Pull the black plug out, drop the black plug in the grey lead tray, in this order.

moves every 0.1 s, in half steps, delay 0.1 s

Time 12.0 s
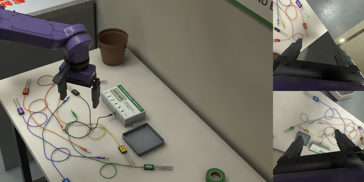C541 R463731506500600500405500531094e386652485 L378737596500600500405500531094e314677542

hold
R503502505500502500500
R513512522501508496500
R529532554503518490500
R548560590506530487500 L500500500
R559592624511542482500
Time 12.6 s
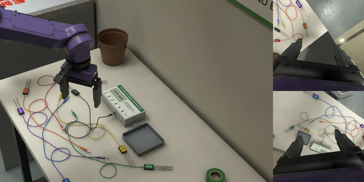C541 R465732509502600500406502535094e387652488 L378737596500600500405500531094e314677542

R566620647515552481500
R562642652519558482500e565572595
R552652643523560485500e566580586
R539650623524558488500e559582574
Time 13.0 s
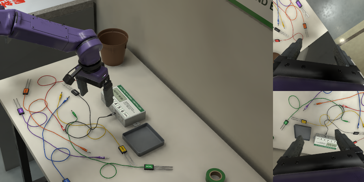C541 R476750532512599505420507559094e397662503 L378737596500600500405500531094e314677542

R528632595524552490500e546574558
R518600565521540493500e533558540
R508560538514524495500e519534522
hold
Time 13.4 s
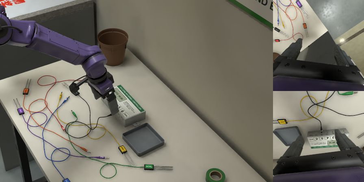C541 R482774550520597512442502582094e406675514 L378737596500600500405500531094e314677542

R501506504
hold
R500500500
hold
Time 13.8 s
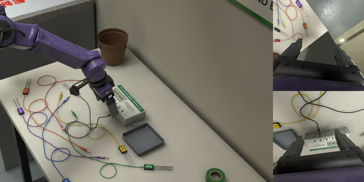C541 R482777552522597514446500584094e407677515 L378737596500600500405500531094e314677542

R500502500500500500460
R503514503500500500460
R507528506500500500460
R512544509500502500466
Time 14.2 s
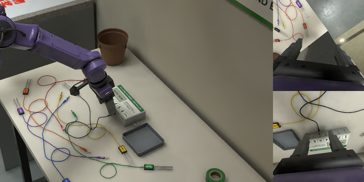C541 R482778552522597514446500584049e407677515 L378737596500600500405500531094e314677542

R514554510
R512554509
R509548506502500499500
R505534504
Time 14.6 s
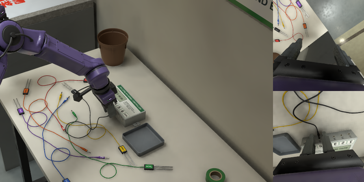C541 R484787554522597513447500585024e412682517 L378737596500600500405500531094e314677542

R504524501
hold
hold
hold
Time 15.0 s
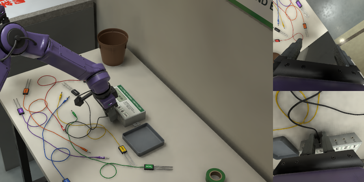C541 R485791554522596514447500585024e414685518 L378737596500600500405500531094e314677542

R500500500500500500476
hold
hold
hold
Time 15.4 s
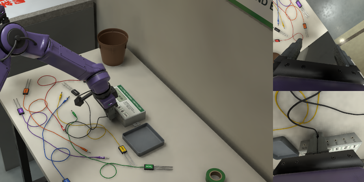C541 R485791554522596514447500585006e414685518 L378737596500600500405500531094e314677542

hold
R496500499
R491500495
R484500489
R475500485
R470498481
R472500482
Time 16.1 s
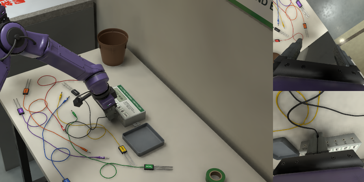C541 R484791553523596515447499585006e413684518 L379737596500600500405500531094e314677542

R482500489e485496502
Re489500503
hold
hold
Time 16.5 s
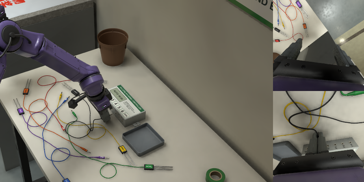C541 R480791551522596514447500585006e411682518 L378737596500600500405500531094e314677542

hold
R503480497
R511462491
R532444475
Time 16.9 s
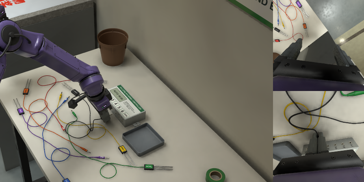C541 R480791551522596514447500585006e410682518 L378737596500600500405500531094e314677542

R555440459
R578448443
R592462430
R599480426e569500469
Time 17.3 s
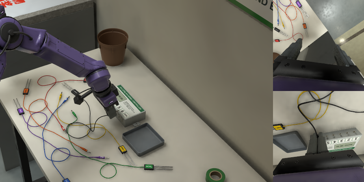C541 R488781545522596514447500585006e414677513 L378737596500600500405500531094e314677542

R600494424498500499500
R594508428
R586518434
R568522448
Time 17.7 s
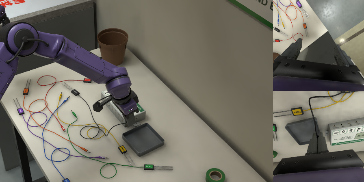C541 R504779533521597514446500584006e426678508 L378737596500600500405500531094e314677542

R547524463
R524516480
hold
hold
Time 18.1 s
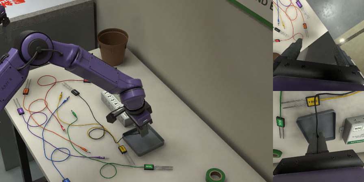C541 R514783525522597514447500585006e435681504 L378737596500600500405500531094e314677542

hold
hold
hold
R500516500500498500500
R500530500
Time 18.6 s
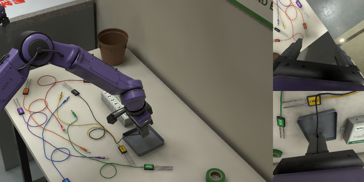C541 R514783525522597514447500585006e435682504 L378737596500600500405500531094e314677542

R500540500
R502536501
R502526501
R500518500500500500536
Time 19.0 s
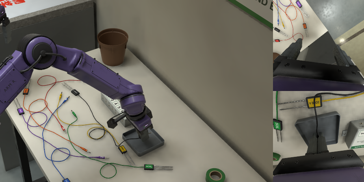C541 R515789525522597514446500584006e437684504 L378737596500600500405500531094e314677542

hold
hold
hold
R500498500
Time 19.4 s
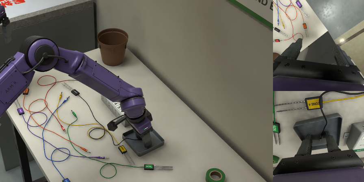C541 R515791525522597514446500584042e438686504 L378737596500600500405500531094e314677542

R498482499
R497462497
R491434494e474462497
R484416489e462450494
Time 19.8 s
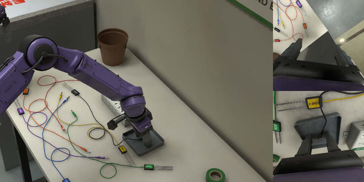C541 R515789525522597514446500584042e437684504 L378737596500600500405500531094e314677542

R477406485e455442490
R471410484e454442485
R474428482499500502500e461452485
R477448485e470466490
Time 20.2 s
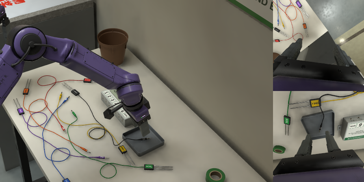C541 R511774523522596514446500584042e430675502 L378737596500600500405500531094e314678542

R486472490
hold
hold
hold
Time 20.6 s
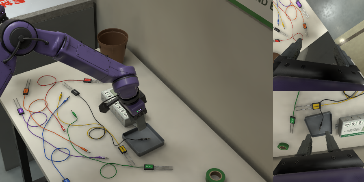C541 R508767521522597514446500584042e426670501 L378737596500600500405500531094e314677542

hold
hold
hold
hold
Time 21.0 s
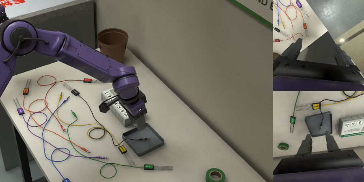C541 R509767521521597514446500584042e426670501 L378737596500600500405500531094e314677542

hold
hold
hold
hold
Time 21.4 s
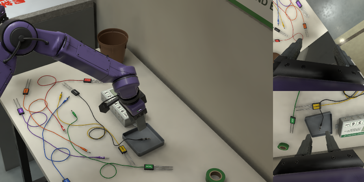C541 R509767521521597514446500584042e426670501 L378737596500600500405500531094e314677542

hold
hold
hold
hold
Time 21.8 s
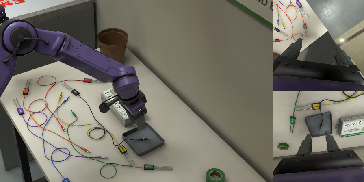C541 R508767521521597514446500584042e426670501 L378737596500600500405500531094e314677542

hold
hold
